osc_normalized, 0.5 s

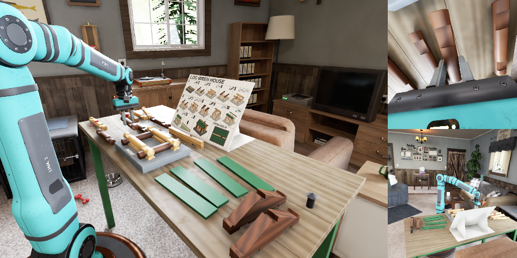R 446 353 63, 0 0 -100, -100 8 0, 28. Camera 77 -614 405, 59 72 -37, 77 -64 -2

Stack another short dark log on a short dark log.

[-0.026, -0.267, 0.196, 0.005, 0.001, -0.573, 0.54]
